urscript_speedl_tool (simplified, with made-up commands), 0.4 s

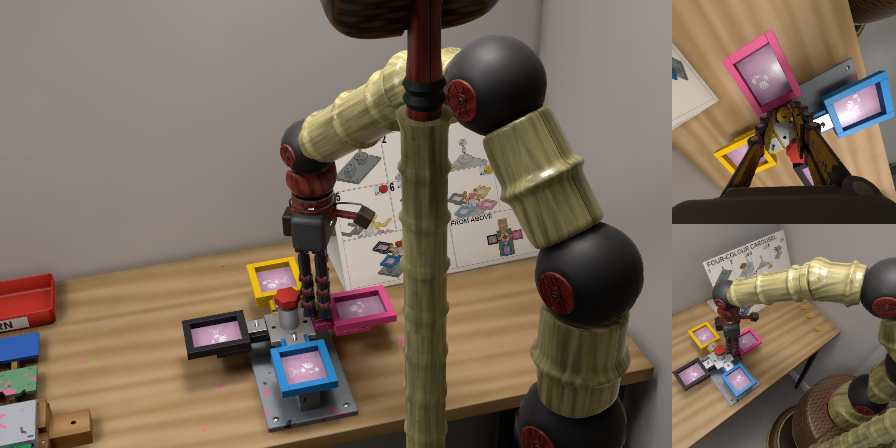R -73 951 1255, 0 100 0, -21 0 -98, 28. Camera 1059, -3 54 84, 100 5 0

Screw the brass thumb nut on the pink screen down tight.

speedl(in_tool([-0.002, -0.003, 0.000, 0.00, 0.00, -1.11]), a=5)
rq_move(181)
